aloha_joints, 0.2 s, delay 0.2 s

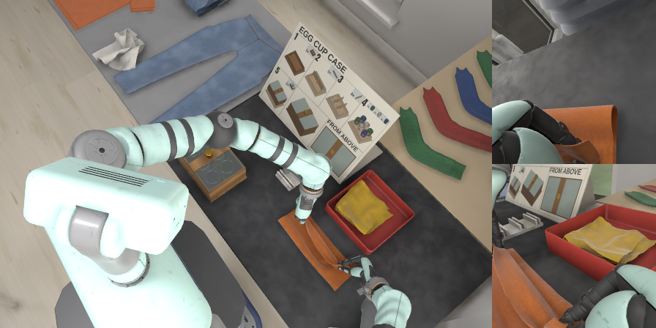R joints 38 44 -58 65 135 -51 -10, 452 -171 34, -44 57 -69, 86 49 -15, 0, tips 9 35 105, 17 40 105, 3 44 108. L joints 67 15 -86 49 127 -77 -74, 451 24 33, 13 17 -98, 68 70 22, 0, tips 10 -38 102, 18 -43 105, 3 -47 105. Torso joints 323. Base. Camera 87 -229 1228, 24 36 -90, 82 -57 0
[1.178, 0.258, -1.496, 0.856, 2.217, -1.344, -1.288, 0.00, 0.010, -0.038, 0.102, 0.018, -0.043, 0.105, 0.003, -0.047, 0.105, 0.657, 0.767, -1.015, 1.130, 2.363, -0.895, -0.167, 0.00, 0.009, 0.035, 0.105, 0.017, 0.040, 0.105, 0.003, 0.044, 0.108, 0.323, 0.000, 0.000, 0.000]

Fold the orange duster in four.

[1.029, 0.188, -1.147, 0.785, 1.961, -1.563, -1.229, 0.00, 0.015, -0.049, 0.098, 0.017, -0.034, 0.101, 0.004, -0.042, 0.103, 0.553, 0.663, -0.762, 1.081, 2.158, -1.061, -0.060, 0.00, 0.015, 0.057, 0.097, 0.016, 0.027, 0.099, 0.004, 0.034, 0.102, 0.364, 0.000, 0.000, 0.000]
